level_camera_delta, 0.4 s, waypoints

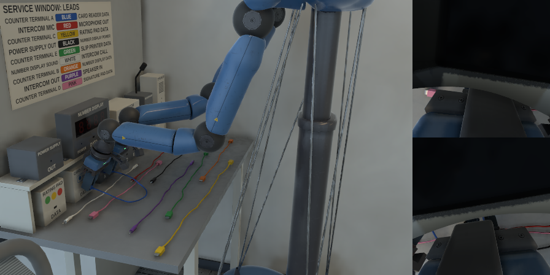R -347 603 1414, -39 91 13, 29 -1 96, 17. L -391 607 1283, -41 90 12, 29 0 96, 17. Base. Camera 655, 0 32 95, 100 -1 0

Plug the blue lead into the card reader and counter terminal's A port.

R488502504500500501484 L502498500500500500484 B499500501
